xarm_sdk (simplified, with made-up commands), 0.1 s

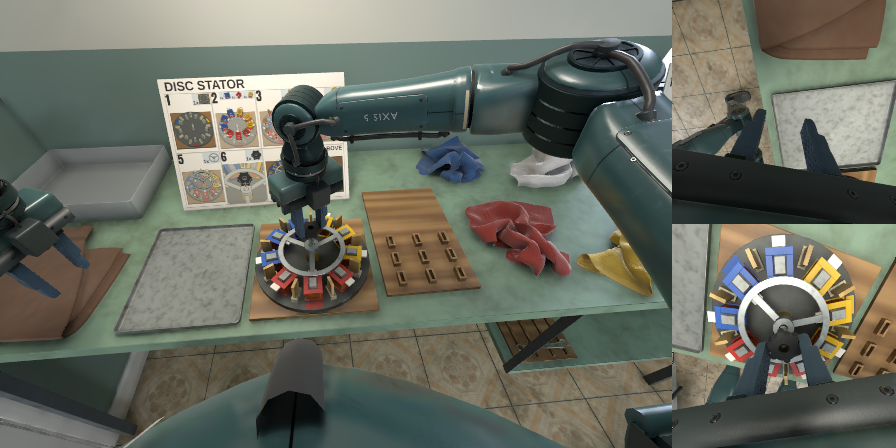R 480 -1 123, 0 0 -100, 48 -88 -1, 34. L 393 364 148, 1 0 -100, 93 -37 1, 41. Base. Camera 109 -9 508, 69 -7 -72, -11 -99 0
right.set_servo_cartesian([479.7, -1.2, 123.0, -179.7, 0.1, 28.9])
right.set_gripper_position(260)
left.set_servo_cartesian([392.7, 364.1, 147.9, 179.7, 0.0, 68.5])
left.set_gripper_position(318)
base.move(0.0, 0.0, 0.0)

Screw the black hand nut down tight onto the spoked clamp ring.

right.set_servo_cartesian([480.8, -0.3, 118.0, -179.7, 0.1, 28.8])
right.set_gripper_position(177)
base.move(-0.1, -0.1, 0.0)
